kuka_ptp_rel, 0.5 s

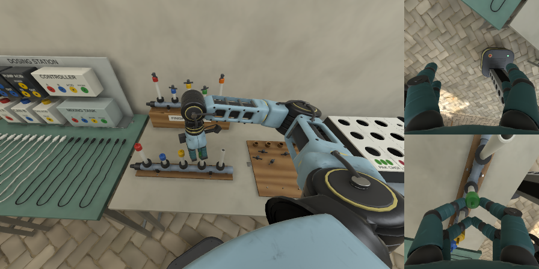R joints 71 51 -70 120 -97 100 78, 398 -169 949, -3 0 -100, -98 20 3, 17, tips 19 -15 130, 19 18 131, -19 5 126, -19 -5 126. L joints 126 95 -102 126 -77 111 -56, 328 376 1068, 0 0 -100, 0 -100 0, 112, tips 19 66 131, 19 -66 131, -19 -66 131, -19 66 131. Torso joints 688. Base. Head -29 47. Camera 122 -38 1388, 59 -34 -73, -49 -87 0

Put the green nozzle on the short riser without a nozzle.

R: PTP_REL {A1 -1.07, A2 0.12, A3 -0.77, A4 -0.06, A5 -1.35, A6 -1.14, A7 -0.25}
R: GRIP(2.6)
